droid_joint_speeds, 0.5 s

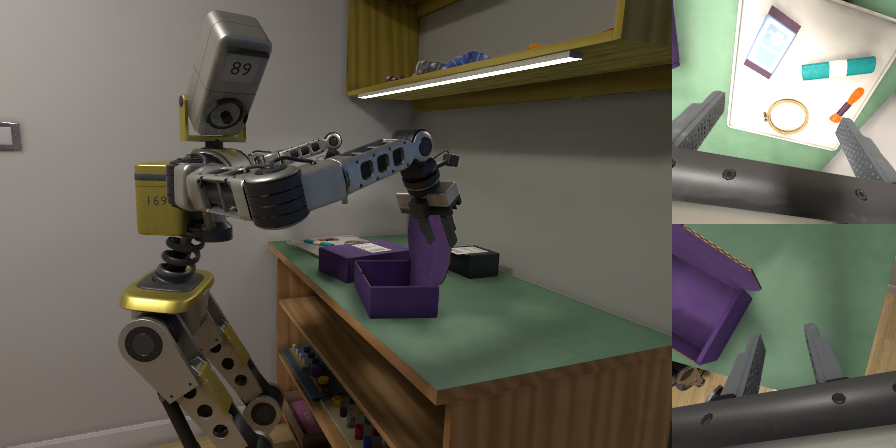R joints 90 53 -74 95 -90 76 -7, 544 -213 215, 38 32 -87, 73 -68 7, 40. L joints 132 94 -112 88 85 -106 26, 335 573 195, 7 2 -100, -54 84 -2, 110. Torso joints 359. Base. Camera 325 -1144 400, 1 99 -17, 100 0 2

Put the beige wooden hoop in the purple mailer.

[-0.24, -0.48, 0.36, -0.97, 0.98, 0.10, -1.61, 0.64, -0.01, -0.02, 0.01, -0.10, -0.02, -0.02, -0.06, 0.00, 0.001, 0.000, 0.000, 0.000]
